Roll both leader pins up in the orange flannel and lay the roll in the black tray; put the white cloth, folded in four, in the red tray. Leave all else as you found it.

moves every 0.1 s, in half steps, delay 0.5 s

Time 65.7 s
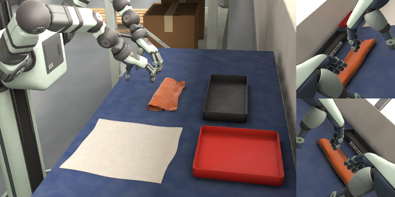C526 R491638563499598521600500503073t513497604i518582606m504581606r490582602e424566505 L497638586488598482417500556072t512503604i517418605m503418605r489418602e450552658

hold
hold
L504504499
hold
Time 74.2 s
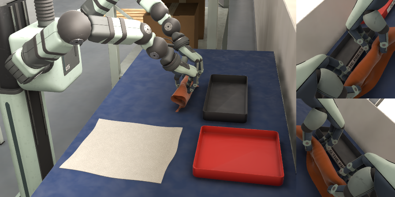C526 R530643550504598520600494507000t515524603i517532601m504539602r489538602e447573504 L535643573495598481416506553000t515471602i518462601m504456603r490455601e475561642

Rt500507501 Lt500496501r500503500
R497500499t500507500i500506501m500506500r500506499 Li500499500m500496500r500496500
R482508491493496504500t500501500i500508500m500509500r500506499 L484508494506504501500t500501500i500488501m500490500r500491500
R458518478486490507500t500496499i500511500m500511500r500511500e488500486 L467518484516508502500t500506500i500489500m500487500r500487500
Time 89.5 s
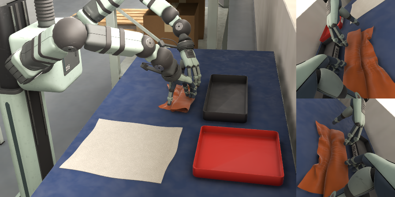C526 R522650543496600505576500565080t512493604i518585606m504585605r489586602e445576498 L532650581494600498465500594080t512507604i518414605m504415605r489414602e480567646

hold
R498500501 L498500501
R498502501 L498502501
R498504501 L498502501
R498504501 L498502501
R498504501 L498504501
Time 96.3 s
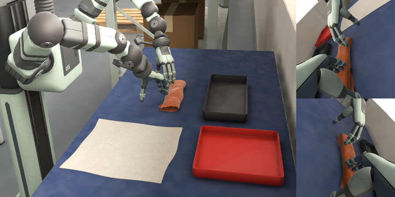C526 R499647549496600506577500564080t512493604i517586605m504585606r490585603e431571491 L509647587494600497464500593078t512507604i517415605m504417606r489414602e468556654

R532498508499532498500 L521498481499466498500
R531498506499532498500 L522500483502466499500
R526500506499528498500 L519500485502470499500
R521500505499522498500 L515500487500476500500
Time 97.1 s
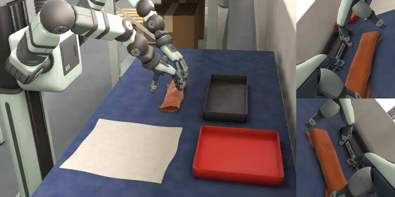C526 R511643551499600506597500526080t512493604i517586605m504585606r490586602e437565502 L518643579496600496427500568079t512507604i517415605m503415606r489414602e465552642

R498502501 L498500501
R501516502498498501500 L503514501
R504530502498496501500 L506530501500498500500
R504536502 L507538503
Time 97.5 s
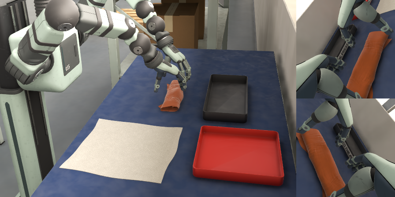C526 R514643551499600506598500517080t512493604i517586605m504585606r490586602e440564506 L520643578497600496421500561079t512507604i517415605m503415606r489414602e464552638

R503536501e520526494 L504536502500498500500
R499532503e519524492 L500532500
R498526501e515518497 L498526501
R497516499e509510499 L497516502
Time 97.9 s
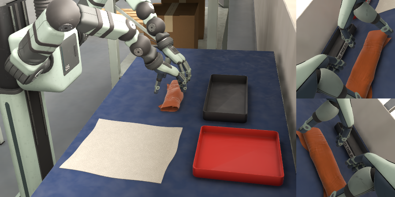C526 R514647552499600505598500519080t512493604i517586605m504585606r490586602e442566506 L521647578497600496421500561079t512507604i517415605m503415606r489414602e466554637

Re504504499
hold
hold
hold
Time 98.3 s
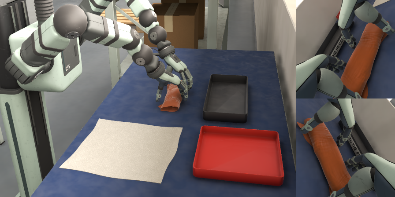C526 R515653552499600505598500519080t512493604i517586605m504585606r490586602e445569505 L522654578496600496420500560079t512507604i517415605m503415606r489414602e469557636

R499502503 L498502501
R499504503 L498504501
R498506501 L498506501
R498506501 L497506499
R497508499 L497508499
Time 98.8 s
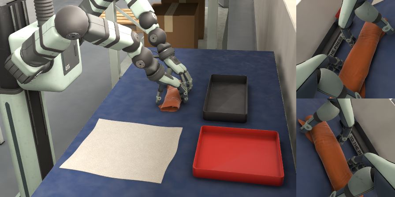C526 R515655552499600505598500519080t512493604i517586605m504585606r490586602e446570505 L521655578497600496420500560079t512507604i517415605m503415606r489414602e471558635

R498508501m500501500 Lm501500500
hold
L498506501501500502500
Rm500501500
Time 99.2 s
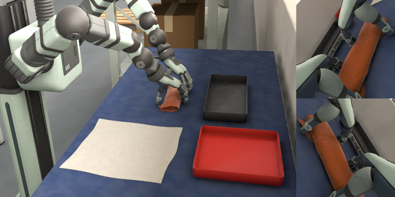C526 R515656552499600505598500519080t512493604i517586605m504585606r490586602e446571505 L522655578497600496420500560079t512507604i517415605m503415606r489414602e471558635

Lm501499500
Rt500502500i500498500m500498500r500499500 Lt500498500i500503500m501502500r500501500
R497508499t500506500i500495500m500494500r500496500 Lt500495500i500506500m500506500r500504500
Ri500495500r500496500 Lt500495500
Rt500506500i500495500m500493501r500496500 L498506501t500495500i500505500m500507501r500504500
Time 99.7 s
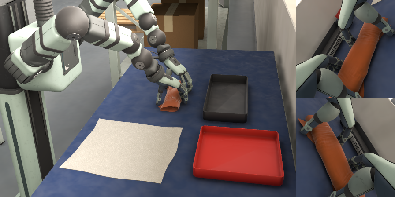C526 R515656552500600505598499519080t512493604i517586605m503585605r490586602e446571505 L522656578498600495420501560079t512507604i517415605m503415605r489414602e471558635

Rt500507500i501495500r500496500 L497506502t500495500i500505500r500504500
Rt500507500i501495500r500496500 Lt500494500i500505500m500507501r500504500
R494510499t500507500i500495500r500496500 Lt500494500i500505500r500504500
Rt500507500i500494500r500495500 L497508502t500493500i500505500r500504500
Rt500507500i500494500 Lt500493500i500505500r500504500
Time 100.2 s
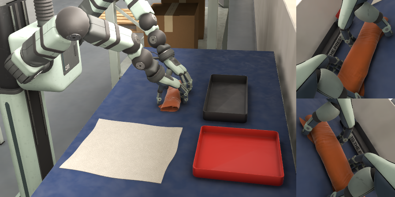C526 R515656552500600505598499519074t513496604i517581605m503584604r490582602e446571505 L522656578498600495420501560072t513503604i517421605m503416604r489417602e471558635

R497508499t500507500i500494500r500495500 Lt500493500i500505500r500505500
Rt500507500i500494500m500499500r500495500 Lt500493501i500505500r500505500
Rt500507500i500494500r500495500 Lt500493501i500505500m500502501r500505500
R494510499i500494500r500495500 Li500505500r500505500
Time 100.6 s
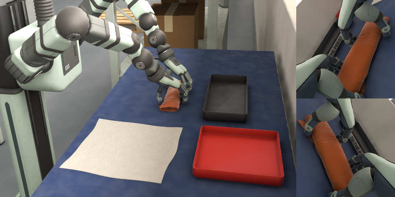C526 R515656552500600505598499519067t512501604i518577605m503584605r490578602e446571505 L522656578498600495420501560066t513500604i517427605m503416604r489422602e471558635

Rt500507501i500494501r500495500 L497506502t500494500i500505500r500505500
Ri500495500m500498501r500495500 Lt500495500i500505500m500501501r500505500
R497508499i500495500r500495500 Lt500495500i500505500r500505500
Rt501505500r500495500 L497508502t500495500i500505500r500505500
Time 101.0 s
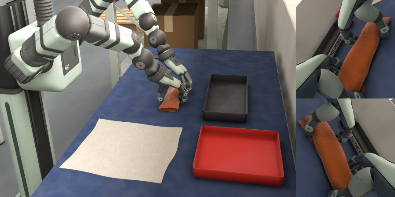C526 R515656552500600505598499519060t512505604i518571605m503584604r490571602e446571505 L522656578498600495420501560060t513497604i517432605m503416605r489429602e471558635

Ri500495500r500495500 Li501505500r500505500
Ri500495500r500495500 Lt500495500i501506500r500505500
R497508499i500495500m500499500r500495500 Li500506500m500501500r500506500
Rt500505500i500495500r500495500 Lt500495500i500507499r500505500
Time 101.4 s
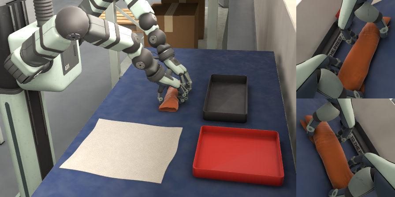C526 R515656552499600505598500519057t512506605i518568606m503584605r490566602e446571505 L522656578498600496420501560057t513495604i517436605m503416605r489434602e471558635

Ri500499499r500495500 L497506502t500494500i500508499r500506500
Rt500505500r500495500 Lr500506500
Ri500499500r500494500 Lr500506500
Rt500506500i500500501r500494500 L497508502r500506500
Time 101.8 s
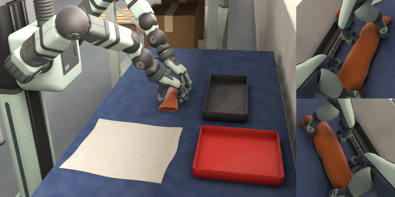C526 R515656552500600505598499519056t512507604i518566606m503584605r490560602e446571505 L522656578498600495420501560055t513494604i518438606m503416605r490440602e471558635

Rr500494500 Lt499494500i500508499r500506500
Rr500494499 Lt499499500r500506500
Rr500493499 Li500508499r500507499
Rr500492499 L494508502i500508499r500507499
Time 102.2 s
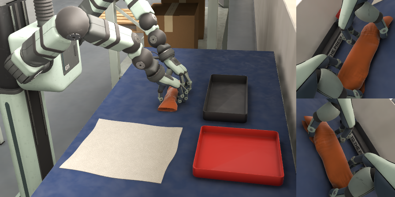C526 R515656552499600505598500519055t512507604i518566605m503584605r490553603e446571505 L522656578498600495420501560053t513493604i518439606m503416605r489448603e471558635

Rt500501500i500498499m500499500r500502499 Li500508499r500507499
Rt500510500i500494499m500496501r501518498 Lt499498500i500508499r501503499
Rt501519498i500489498m500494501 Li500509499
Rt502525496i499487498m500492501 Lt499498500
Rt502525495i499487497m500491500 Li500510499
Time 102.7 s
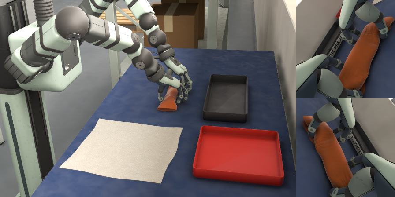C526 R515656552500600505598499519054t513508605i518566606m503583605r489550604e446571505 L522656578498600495420501560053t513495604i518440606m503417605r489453603e471558635

Rt501524495i500486497m500490500r500497500 Li500511499
Rt501523495i500484497m500490500r500497500 Li500512498r500501499
Rt501523495i500483497m500492500r500497500 Li500514498
Rm500493500r500497500 Li500514498
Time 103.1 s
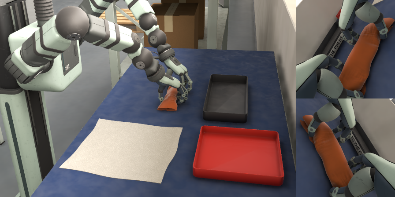C526 R515656552499600505598500519050t513511605i518564605m503583605r490566602e446571505 L522656578498600495420502560054t513496604i518441607m503417605r489455603e471558635

Rt501523494i500482496 Lt499493500i499511497m500502500r500490500
Rt501524494m500495500r500497500 Lt499483500i499516495m500505501r500484500
R497508499i500481496r500497500 Lt500474497i499521492m500508500r500486500
Rr500499500 Lt500472496i499523492m500507500
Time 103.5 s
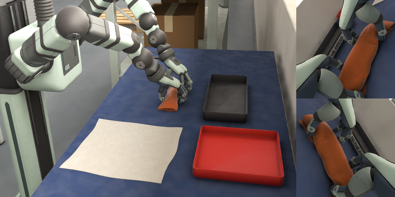C526 R515656552500600505598499519045t514514604i517565605m503578605r490564602e446571505 L522655578498600495420502560055t514497604i518442607m503417605r489456602e471558635

Rt500523494m500496500 Li499524492m500505500r500499500
Lt499473495i498527492m500504500r500503499
Ri500480496 Lt499473495m500504500
Rr500499500 Lt499473495i499528492
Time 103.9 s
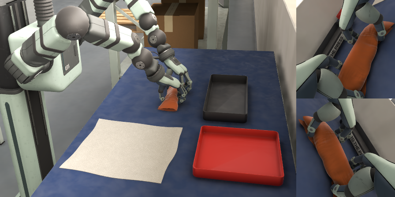C526 R515656552500600505598499519041t515515604i517565605m503573605r490561602e446571505 L522655578498600495420502559050t515494605i518442607m503421606r489443602e471558635

Rt500523494m500497500 Lt499473495i503529492m500503500r500502500
Rm500497500r500498500 L500510507t499472494m500503499
Rr500499500 Li503530491m500503499
Rt500524494i500479496 Lt495471494r500501500
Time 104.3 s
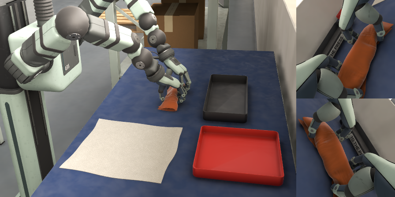C526 R515656552500600505598499519040t515516604i517565606m503572605r490561602e446571505 L521655577498600495420502560044t516491604i513442608m503427605r489443601e471558635

Rm500498500 Lt494470494r500501500
Lm500501500
R497508499500498500500i500478495m500498499r500498500 L491508501501504502500t494469494r500501500
R497508499502498496500t500525493 L491508501498504497500
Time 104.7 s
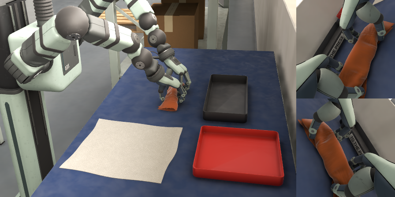C526 R515656552500600505598499519039t515516604i517565606m503570605r490559602e446571505 L522655578498600495419502559043t521492604i520443609m503431605r489445601e471558635

R496508498501500494500m500499500 L490510500496504493500i496530490r500501500
R496508498499500496500r500501500
L491508501r500501500
R499508498 Lm500501500
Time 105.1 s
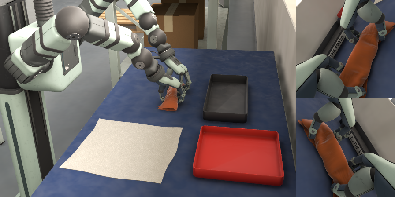C526 R515656552501600506598498519038t515516605i517565606m503568605r490559602e446571505 L522655578498600495419502558042t521493605i520443608m503432604r489446601e471558635

Rr500499500 Lr500501500
hold
Lr500501500
hold
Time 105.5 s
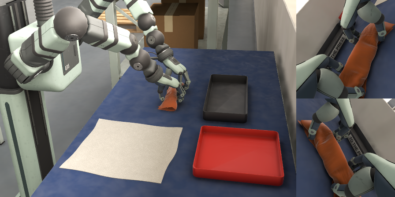C526 R515656552503600506598496519037t515517604i517565606m503567605r490558602e445571504 L522655578501600493419505559042t519492605i517443608m503432604r489447601e471558635

R502494499r500501500 L497496502r500501500
R503478498 L501480502
R508460497i500477495m500499500r499500500 L504462499r500501500
R508450497r500498500 L504452499
R514452495t499525493 L512454497t495469493r500501500
R526460492 L526460492
R549474486m500499500r500501500 L546474486r500501500
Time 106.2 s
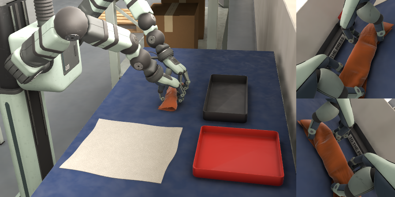C526 R515655552503600506598496519037t515517604i517565606m503567605r490558602e445571504 L522655578501600493419504559041t520492605i517443608m503433604r489448601e471558635

R569486480i499476495r500499500 L566484480
R579494478i499476494 L578492476r500501500
R581494477t500526492r500498499 L580496475
R581494477i500476494 L580496475t495468493r500501500
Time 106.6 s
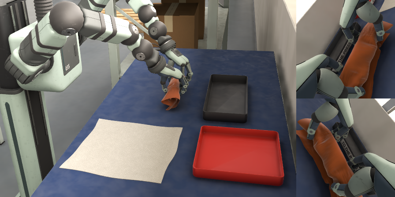C526 R519645551503600506598496519036t516517605i518565606m503566605r490557602e443567505 L526645577501600493419505559041t520492605i517443608m503433604r489450601e468555637

R579494478r500499500 L578496476i499531489
R575498478501498497500r500498500 L572500478r500501500
R569504480 L566504480
R550516485r500499500 L548516482r500501500
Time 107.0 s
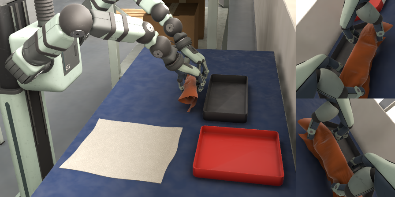C526 R536644546503600506598496519036t515517605i516565607m503565605r490556602e450571510 L543644572501600493419504559041t520492605i517443608m503433604r489451601e475562632

R529528493r500501500 L527530489
R518530498 L514532493
R518524498r500500499 L514526493r500499500
R521520495i501476494r500498500 L517522493
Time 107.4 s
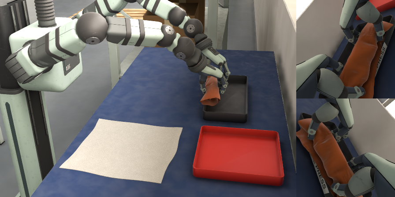C526 R551645541503600506598496520036t515517605i516565607m503565605r490556602e457578516 L558644568501600493419504559041t520492605i518443608m503433604r489451601e481571626

R522518497r500498500 L519520492
R514510500 L513512494r500501500
Rr501500500
R497498502m500499500r500501500 L493500497
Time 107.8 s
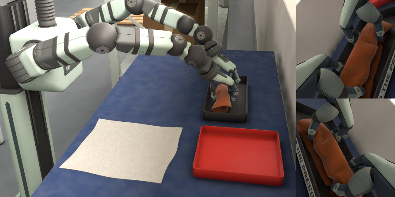C526 R558651539503600506598495519036t515517605i516565607m503565605r489557602e463586521 L565651566501600494419504559041t520492605i518444608m503433604r489452601e486583622

Lr500499500
Rr500499500
R495498503i499476494 L497496502500500500500
Lr500501500
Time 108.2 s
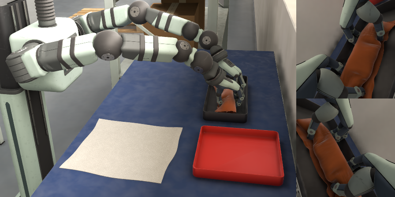C526 R563655538504600506598495519036t516517605i518564607m503565605r489555602e466593525 L570654565501600493419505559041t520493605i518444608m503433604r489452601e488591619

hold
hold
Ri500477494r500500499 Lt498468494i498528491
Rt499523494i500479495m500501500r500502500 L496498501t497472495i499523493r500497501
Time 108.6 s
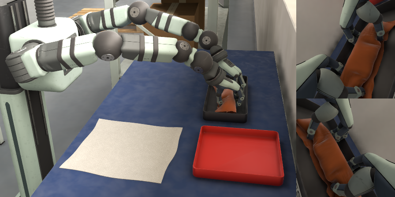C526 R563655538504600506598495519035t516517605i518564607m503565605r490556602e466594525 L570654565501600493419505558041t520492605i518444608m503433604r489451601e488592619

Rt498509498i501492498m500504500r500509501 Lt495484499i500508498m500497501r500487502
Rt497494500i501504499m500507501r500512501 Lt494498500i500489499m500495501r500482501
Rt497489500i502508499m500507501r500511500 L494498499t493502500i499486498m500494501r500480500
Rt497488500i502508499r500510499 Lt492503499i498483496
Rm500502500 Lt493503500i498490497r500492499
Rt499497500i500502500 Lt496502500i499496499
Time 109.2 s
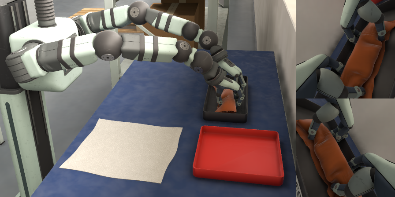C526 R563655538504600506598495519036t515517605i516565607m503565605r490557602e466594525 L570654565501600494419505558042t521492605i519443609m503433604r489450602e488592619

Rt500501500 Lt499500500i500501500
Ri500499500
Ri500499500m500499500r500499500
Rt500505500i500496500m500498500r500495500 Lt501499500
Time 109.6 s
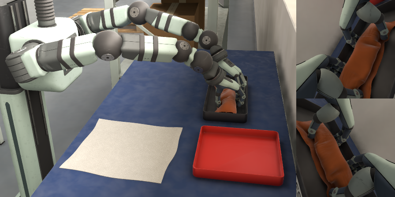C526 R563655538504600506598495520055t513505605i518573605m503572606r490572602e466594525 L570654564501600493419505559055t512494604i517426605m503427606r489429602e488592619

Rt501508500i500495500m500497500r500494500
R496484501r500495500 L494484502500502500500t501499500
R494462502t500504500i500497500m500497500r500495500 L490460500
R489442502t500496500i500502500m500501500r500504500 L487442502
R485436503t499493500i500505500m500503500r500507500 L482436505
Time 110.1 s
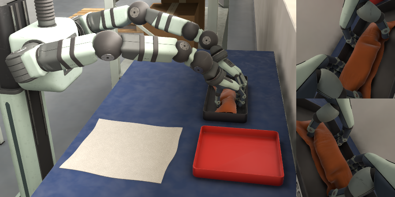C526 R563655538504600506598495520055t512506605i518573605m503572605r490573602e466594525 L570654565501600493419505559055t511495604i517427605m503427606r489427602e488592619

R466448511498498501500r500507500 L467448522500508500500
R441468523498492501500 L443470544502518499500
R419482533498486501500t500499500 L423486557502524499500
R405494538496484501500 L412494562503526501500
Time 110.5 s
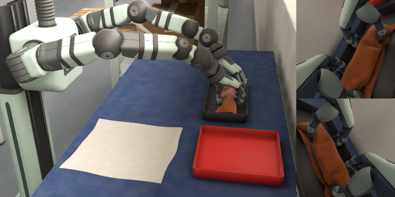C526 R562650538504600506598495520043t513513605i518568605m503569606r490566602e465590525 L569649564501600493420505559054t512494604i517427605m503427606r489427602e487587620

R402502540496484501500 L408502564503528501500
R402506540497484502500e459468465 L408504564503528501500
R404504541498484504500 L410504563506526501500
R403504539498484504500 L411504565506526501500
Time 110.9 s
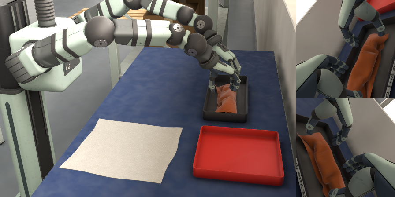C526 R556641541503600506597496522054t512506605i518573605m503572606r490573602e460580521 L562640569501600494424505564054t512494604i517427605m503427606r489427602e483575626

R402504540497484502500 L411504565503528501500
R402504540497484502500 L411504565503528501500
R411502536497486502500 L418502561504524499500
R424502530498488501500 L430502550504520499500
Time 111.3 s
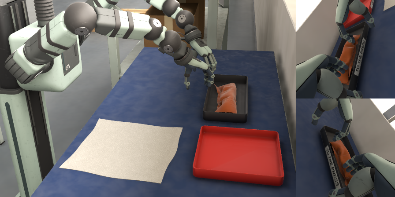C526 R532640550502600503593497535054t512506605i518573605m503572606r490573602e447567511 L541640585501600496440504580054t512494604i517427605m503427606r489427602e473559644

R450502519498492501500 L452502533503514501500e481494532
R480500506 L480500513501506502500
hold
hold
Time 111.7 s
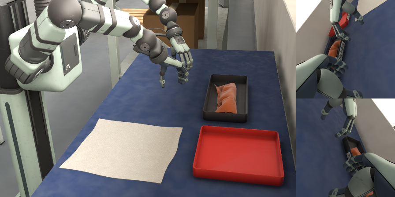C526 R514641558501600501589498545054t512506605i518573605m503572606r490573602e440563508 L523641597500600498456502590054t512494604i517427605m503427606r489427602e465553654

R497500499
hold
hold
Re503508493
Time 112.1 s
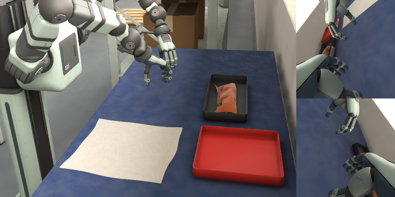C526 R503641563501600500586499550054t512506605i518573605m503572606r490573602e436560507 L513641605501600500466501594054t512494604i517427605m503427606r489427602e460551661

R497500499 L498498501
hold
hold
L497498499
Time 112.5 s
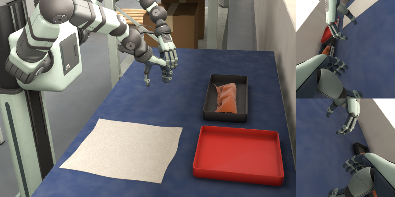C526 R503641563500600500586500550054t512506605i518573605m503572606r490573602e436560507 L513641605500600500466500594054t512494604i517427605m503427606r489427602e460551661

R498498501 B500499500
B499495500
B497486500
B494476500
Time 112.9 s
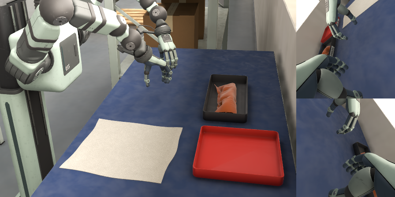C526 R503641563500600500586500550054t512506605i518573605m503572606r490573602e436561506 L513641605500600500466500594054t512494604i517427605m503427606r489427602e459551661

B492467500
B491460500
B490453500
B488446500
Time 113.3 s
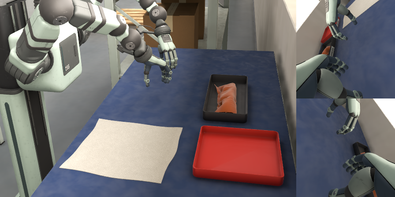C526 R503641562500600499586500550054t512506605i518573605m503572606r490573602e436561506 L513641604500600500466500594054t512494604i517427605m503427606r489427602e459551660

B486441500
B486437500
B485435500
B485434500
